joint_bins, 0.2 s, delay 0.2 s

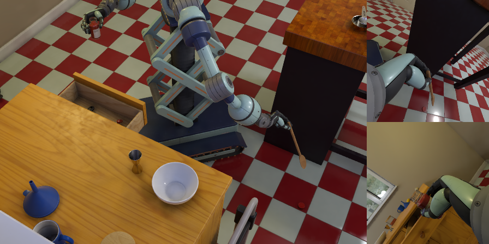R joints 7 39 -34 129 -130 16 -104, 425 -12 930, 0 100 -1, 100 1 5, 36, tips 15 21 124, 21 72 125, 4 72 126, -12 72 122. L joints -10 68 -120 76 -54 13 62, -365 533 590, -67 44 -59, 39 89 23, 0, tips 16 -48 121, 22 -68 129, 4 -56 124, -10 -43 56. Torso joints 327. Camera 441 1560 2081, -17 -62 -77, -96 27 0

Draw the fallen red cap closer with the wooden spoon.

128 128 128 128 128 128 128 56 128 128 128 128 128 128 128 128 128 128 128 128 127 126 107 141 147 84 117 0 128 128 128 128 128 128 128 128 128 128 128 128 128
